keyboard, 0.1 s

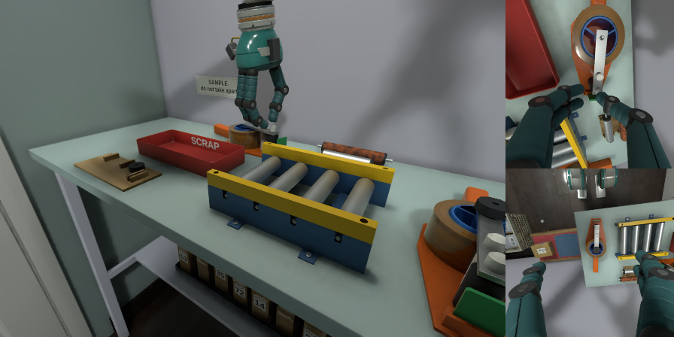R 219 -80 138, 0 100 -1, -79 0 61, 126, tips 0 -75 146, 12 74 147, -12 74 147. L 26 106 459, 12 99 10, 76 -16 63, 17, tips 0 17 146, 12 -16 147, -12 -16 147. Base. Camera 188, 0 42 91, 100 0 0

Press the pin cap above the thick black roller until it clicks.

L> a1 r1
